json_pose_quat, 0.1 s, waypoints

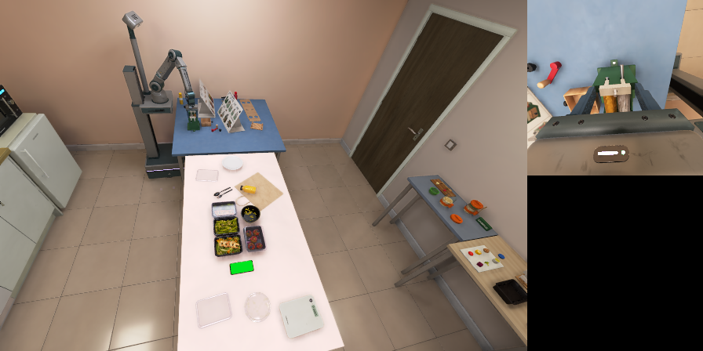R 368 -298 165, -1 0 -100, -100 5 1, 72. Base. Camera 398 -2323 1430, 27 64 -72, 96 -26 13
{"arm": {"position": [0.368, -0.298, 0.165], "rotation": [0.004, 0.689, -0.724, -0.001], "gripper": 0.072}, "base": [0.000, 0.000, 0.000]}

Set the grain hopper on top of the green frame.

{"arm": {"position": [0.370, -0.296, 0.178], "rotation": [0.003, 0.688, -0.725, -0.001]}}
